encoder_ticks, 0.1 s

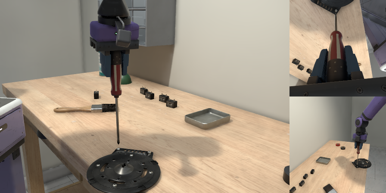R joints -17 20 1 121 13 41 64, 689 104 210, -7 14 -99, -84 -55 -2, 27. Camera 836 -495 331, -12 95 -29, 99 13 1
1855,2279,2056,3423,2194,2513,2780,27

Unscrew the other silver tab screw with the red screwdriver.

1805,2269,1997,3442,2249,2466,3022,18
